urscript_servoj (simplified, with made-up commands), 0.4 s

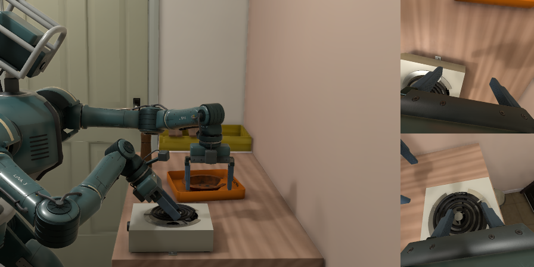R joints 66 30 -71 120 -146 91 64, 492 -55 850, 67 12 -74, 23 -97 5, 63. L joints 86 15 -72 64 -102 104 148, 566 92 877, 0 1 -100, 98 20 0, 109. Torso joints 260. Base. Camera 709 -1286 1332, -12 97 -21, 99 13 3
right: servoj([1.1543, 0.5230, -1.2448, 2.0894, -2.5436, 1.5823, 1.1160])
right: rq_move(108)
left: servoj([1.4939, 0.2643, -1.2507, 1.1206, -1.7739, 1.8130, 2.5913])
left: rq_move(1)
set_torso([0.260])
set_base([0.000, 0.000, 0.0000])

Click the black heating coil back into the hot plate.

right: servoj([1.1487, 0.5216, -1.2489, 2.1150, -2.5694, 1.6138, 1.1532])
right: rq_move(129)
left: servoj([1.4952, 0.2647, -1.2501, 1.1235, -1.7735, 1.8145, 2.5935])
